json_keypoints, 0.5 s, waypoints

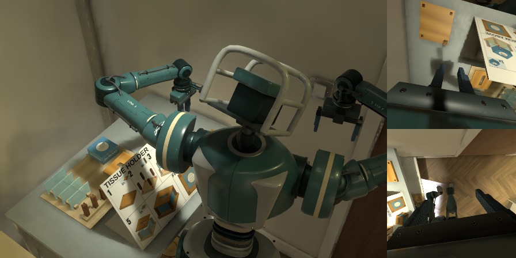R 361 -209 1132, 0 0 -100, 0 -100 0, 110. L 416 366 995, 0 0 -100, -97 22 0, 30. Base. Camera -733 -196 2117, 66 30 -69, 39 -92 -3
{"right": {"points": [360.8, -208.9, 1252.5, 360.7, -143.8, 1132.6, 360.7, -273.8, 1132.4]}, "left": {"points": [415.3, 366.5, 1114.6, 391.0, 371.6, 994.6, 440.1, 360.4, 994.7]}, "base": [0.0, 0.0, 0.000]}

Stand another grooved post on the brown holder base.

{"right": {"points": [360.6, -208.7, 1252.4, 360.6, -143.7, 1132.5, 360.5, -273.7, 1132.4]}, "left": {"points": [284.8, 505.8, 1072.1, 259.8, 511.2, 952.2, 309.1, 500.6, 952.0]}, "base": [-0.2, -0.1, 0.000]}
